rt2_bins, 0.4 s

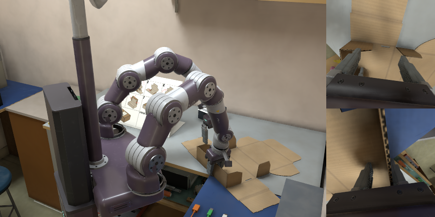R 434 -53 17, 3 22 -98, -100 0 -3, 40. L 510 65 97, 7 1 -100, 100 -1 7, 92. Camera -271 -989 874, 40 81 -44, 90 -44 -1

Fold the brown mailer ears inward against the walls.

0 128 128 128 128 128 128 146 190 128 128 127 108 128 5
